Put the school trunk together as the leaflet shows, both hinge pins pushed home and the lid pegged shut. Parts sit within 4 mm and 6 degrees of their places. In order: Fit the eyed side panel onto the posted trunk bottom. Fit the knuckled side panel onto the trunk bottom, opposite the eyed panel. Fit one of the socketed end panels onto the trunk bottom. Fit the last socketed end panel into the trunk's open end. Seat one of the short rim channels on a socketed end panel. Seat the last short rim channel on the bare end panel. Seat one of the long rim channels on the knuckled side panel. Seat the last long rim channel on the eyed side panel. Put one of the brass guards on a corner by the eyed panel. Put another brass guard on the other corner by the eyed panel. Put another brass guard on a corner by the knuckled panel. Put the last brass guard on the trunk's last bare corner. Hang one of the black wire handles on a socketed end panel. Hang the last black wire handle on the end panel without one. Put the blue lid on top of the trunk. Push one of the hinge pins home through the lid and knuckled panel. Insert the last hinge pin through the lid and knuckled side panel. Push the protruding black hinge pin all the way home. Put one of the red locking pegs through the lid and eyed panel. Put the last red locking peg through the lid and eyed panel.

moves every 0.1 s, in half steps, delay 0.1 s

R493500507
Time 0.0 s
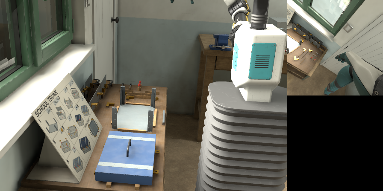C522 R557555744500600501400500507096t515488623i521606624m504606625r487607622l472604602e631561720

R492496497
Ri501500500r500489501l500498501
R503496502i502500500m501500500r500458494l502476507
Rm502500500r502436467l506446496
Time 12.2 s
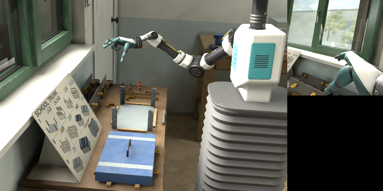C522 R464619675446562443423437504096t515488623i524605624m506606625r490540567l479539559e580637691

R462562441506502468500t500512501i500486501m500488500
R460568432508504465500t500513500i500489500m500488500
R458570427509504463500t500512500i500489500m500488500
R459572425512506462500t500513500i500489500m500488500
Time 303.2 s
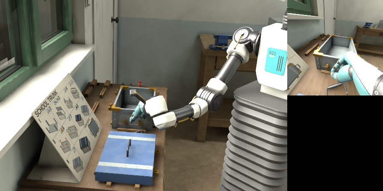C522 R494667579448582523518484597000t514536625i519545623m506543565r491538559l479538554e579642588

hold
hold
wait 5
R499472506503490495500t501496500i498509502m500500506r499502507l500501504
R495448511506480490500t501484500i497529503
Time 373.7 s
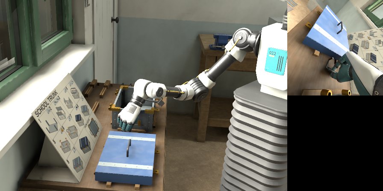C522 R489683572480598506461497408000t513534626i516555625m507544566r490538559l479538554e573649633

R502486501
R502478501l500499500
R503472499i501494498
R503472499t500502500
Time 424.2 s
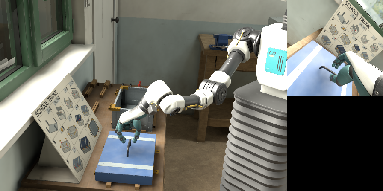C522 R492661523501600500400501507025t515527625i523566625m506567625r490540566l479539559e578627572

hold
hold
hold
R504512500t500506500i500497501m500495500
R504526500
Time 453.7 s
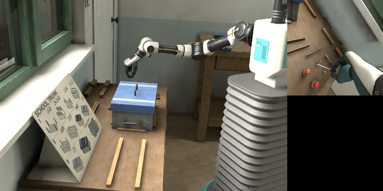C522 R486668731501599515405506469000t514536624i517557625m506544565r491538559l480538554e588624729

R504458498512462496500
R506458499512462496500
R504458500512462496500
R504458500513462498500
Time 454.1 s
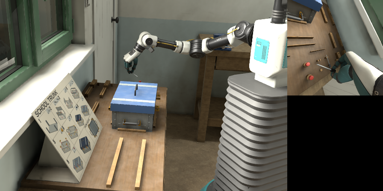C522 R486659731498597524418512445000t514536624i517557625m506544565r491538559l480538554e584619729

R506460499511462497500
R507464500511466497500
R507466500509470496500
R507474500508478498500
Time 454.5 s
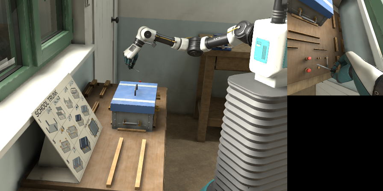C522 R486653732494595530431518430000t514536624i517557625m506544565r491538559l480538554e582617728

R506480499506482499500
R504488500
R503492499
hold
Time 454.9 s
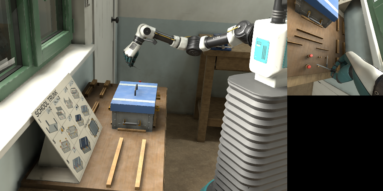C522 R486651732492594532439521423000t514536624i517557625m506544565r491538559l480538554e580616727

hold
hold
B500499502
B500497509
B500495518
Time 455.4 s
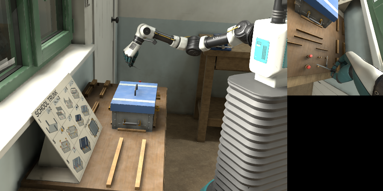C522 R486651731492594532439520423000t514536624i517557625m506544565r491538559l480538554e580616727

B500492528
B500488537
B499485547
B499483555
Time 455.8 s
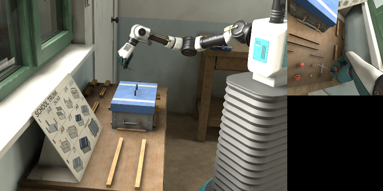C522 R476651719489594531446520418000t514536624i517557625m506544565r491538559l480538554e572616723

B500481563
B501479568
B500477573
B500475579
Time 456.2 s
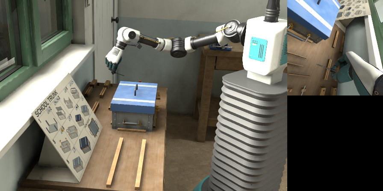C522 R461651690483594528462520410000t514536624i517557625m506544565r491538559l480538554e555616713

B501475582
B501475583
B500474585
B500474585
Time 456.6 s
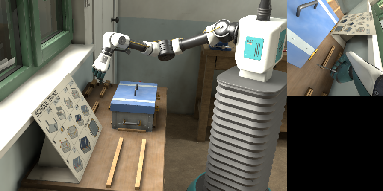C522 R449651650477594524485520403000t514536624i517557625m506544565r491538559l480538554e535616695

B501474583
B501476578
B500477575
B500478570
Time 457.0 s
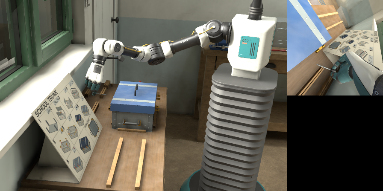C522 R447651604472594517510521403000t514536624i517557625m506544565r491538559l480538554e517616667

B500480564
B500483556
B500485549
B500487540
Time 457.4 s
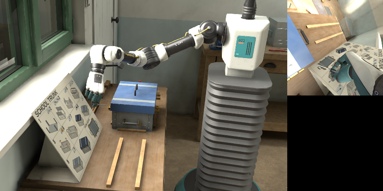C522 R451651578469594512525521405000t514536624i517557625m506544565r491538559l480538554e512616652

B500491530
B500494521
B500497511
hold
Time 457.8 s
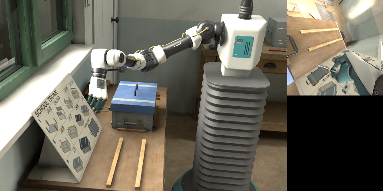C522 R455651564468594510533521408000t514536624i517557625m506544565r491538559l480538554e509616642

hold
hold
hold
R502498504500498500500
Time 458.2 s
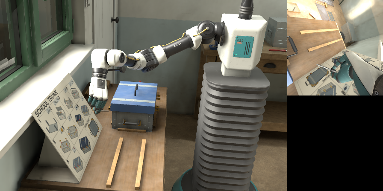C522 R456651564468594510533521408000t514536624i517557625m506544565r491538559l480538554e509616641

R505500508502490501500
R506504513506482501500
R508508517509472501500
R507512519512466500500
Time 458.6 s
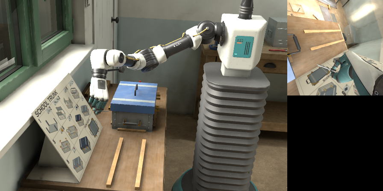C522 R456652565467594510540523411000t514536624i517557625m506544565r491538559l480538554e509616641

R509512520512464500500
R511512521511464502500
R510512522511462502500
R510512522512462500500
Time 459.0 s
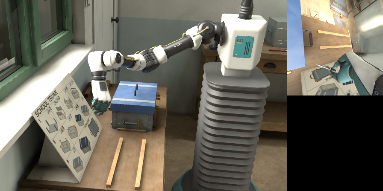C522 R457655568464593508559529425000t514536624i517557625m506544565r491538559l480538554e510616639

R510512522512462500500
R512514522512464500500
R516514524512464500500
R520514522513464498500
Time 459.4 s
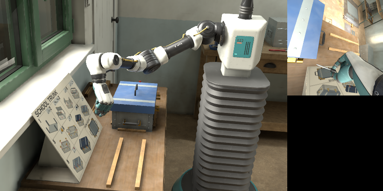C522 R458658572462593506576534445000t514536624i517557625m506544565r491538559l480538554e511616636

R524512522513464498500
R528512520514466497500
R529510518513470498500
R528510515511474497500
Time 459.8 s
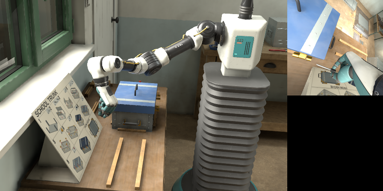C522 R462661576463593505587537467000t514536624i517557625m506544565r491538559l480538554e512617634

R521506511508482498500
R516502508507488497500
R511498505504492498500
hold
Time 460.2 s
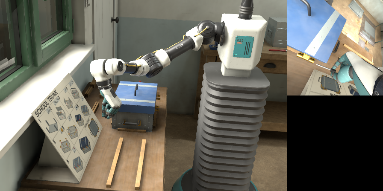C522 R466663577463593505591537480000t514536624i517557625m506544565r491538559l480538554e514619633

R504496505
R504496505
hold
hold
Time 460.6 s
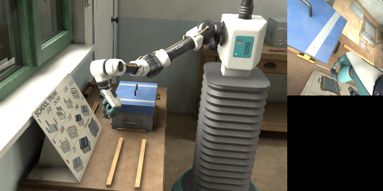C522 R466663577464593505591537481000t514536624i517557625m506544565r491538559l480538554e514619633

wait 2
R502496504499502502500
R504496505499504502500
hold
R504496505500504500500
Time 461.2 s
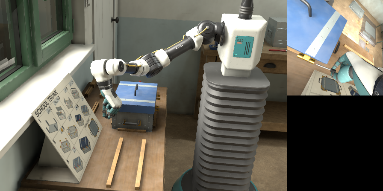C522 R466663578463593506591537480000t514536624i517557625m506544565r491538559l480538554e514620634

R504496505500504500500
R506496506499506502500
hold
R504494509499504502500
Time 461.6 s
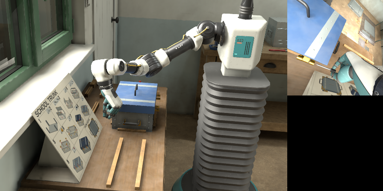C522 R466663578463593507590538477000t514536624i517557625m506544565r491538559l480538554e513620636

R503494511
R503496514
R506496513
R505496515
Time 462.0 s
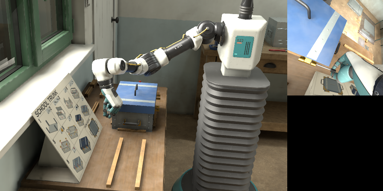C522 R467663580463592507589538476000t514536624i517557625m506544565r491538559l480538554e512620639

R505494515
R503496514
R503496514
R503496514
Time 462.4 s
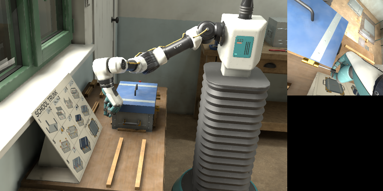C522 R467663582462592507589538476000t514536624i517557625m506544565r491538559l480538554e510619643

R505496515
R504496517
R505496515
R503496514
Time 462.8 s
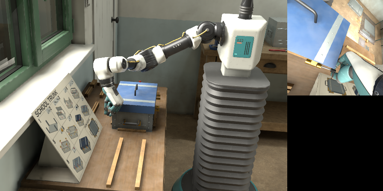C522 R467663584462592507589538476000t514536624i517557625m506544565r491538559l480538554e509618647

R503496514
R505496515
R504494517
R504494512
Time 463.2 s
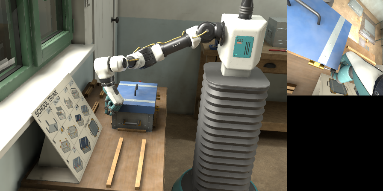C522 R467663587462592507589538476000t514536624i517557625m506544565r491538559l480538554e507615651

hold
hold
hold
R502498504t502512497i501488496l499500500
Rt501504499i501496499l499500500
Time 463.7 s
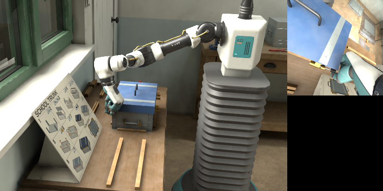C522 R467663588463592507589538475000t513536624i517557625m506544565r491538559l480538554e506614653

R502500504t500499500i500501500l501500500
Rt500497500i500503500l501500500
R502500504t500495500i499505500
R502500501t501493500i498507500m500499503r500501503l500500503
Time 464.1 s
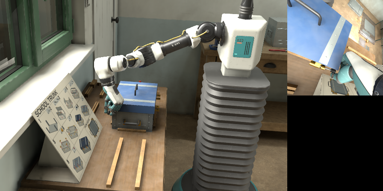C522 R467664588463592507589538475003t513533625i517559625m506544565r491538559l479538554e506614653

R500500488t501495500i498508500m500498504r500500503
R501498475t501498500m500500507r500502505
R504496472500506500500t501500500i499502500r500501504
R504496479501512498500i500499500l500500501
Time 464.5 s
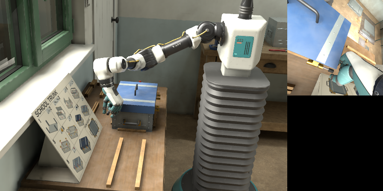C522 R467664584463593507589537474012t514528625i515568626m507543572r491540564l479538557e509618646

R503494488501522498500i500498500m500501502
R504492490502528497500i500498500r499501501l500501501
R505488492503536495500l500501501
R506488490503538495500
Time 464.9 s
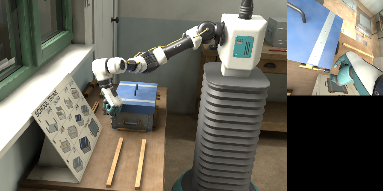C522 R467664582466593514585536463012t515528625i515566626m507544574r490540565l479538558e510619643

R508488491503538495500r500500501l500500501
R506490490505538496500
R505492492506538494500
R504496490504540493500
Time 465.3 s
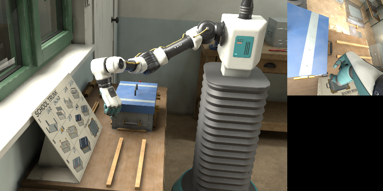C522 R468662580475594524574535443012t515528625i515566626m507544574r490540566l478538559e511618640

R501500494504540493500
R500502496504538493500
R499506497504538493500
R497506498504536493500
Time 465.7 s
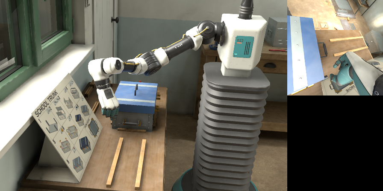C522 R468663578487594532559533427012t515528625i515566626m507544574r490540566l478538559e512618637

R496508502506532494500
R496508502506526494500
R499506502503520495500
R501502503502516497500
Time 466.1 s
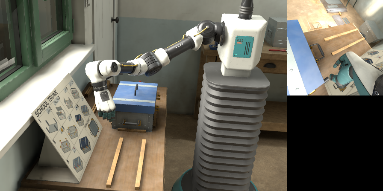C522 R468666578499593538543534417012t515528625i515566626m507544574r490540566l478538559e513617633

R502498504
hold
R502496504
hold
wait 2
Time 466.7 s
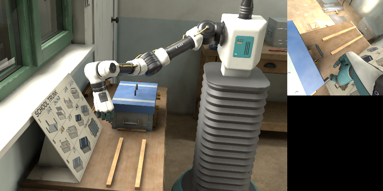C522 R467666578501593538541534415012t515528625i515566626m507544574r490540566l478538559e513617633

hold
hold
R505496503
hold
R505494503
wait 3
R504496505
R504496509
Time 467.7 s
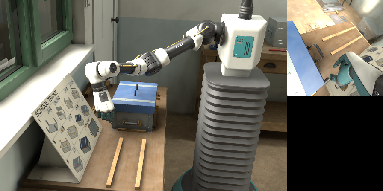C522 R468666578501593538541534415012t515528625i515566626m507544574r490540566l478538559e513618633

R504496512
R505494515
R506494513
R505492515500502500500
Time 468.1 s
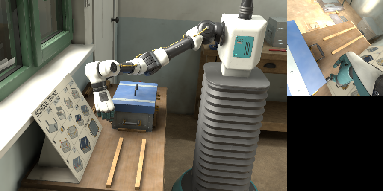C522 R468666580501593538541534415011t515528625i515566626m507544574r490540566l478538559e512618636

R505492515
R505492515
R504494512
R503494514
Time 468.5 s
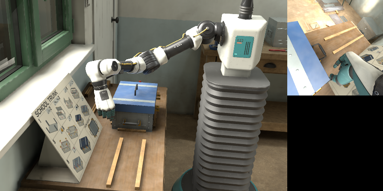C522 R468665582502592538540534415011t515528625i515566626m507544574r490540566l478538559e510618640

R503494514
R505494515
R505494515
R505494515
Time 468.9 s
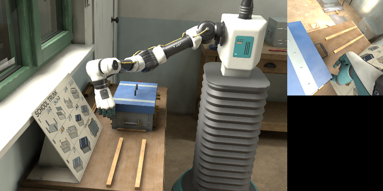C522 R468665584502592538540534415011t515528625i515566626m507544574r490540566l478538559e509617645

R503494514
R503494514
R504496509
R503496502
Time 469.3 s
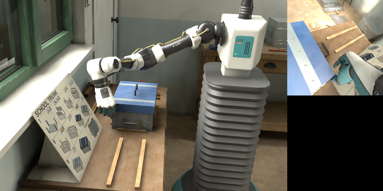C522 R468664586502593538540534415010t514530624i515566626m507544574r490540566l478538559e508616648

R503496495
R503494492t502497500
R502492489t501499500
R501490491
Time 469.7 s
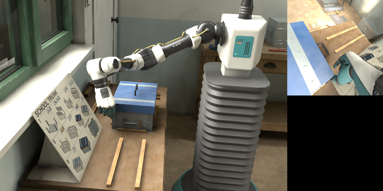C522 R468664585502592538540534415011t515528625i515566626m507544574r490540566l478538559e508616646

R501488491
R503488492
R503488492
R503490492
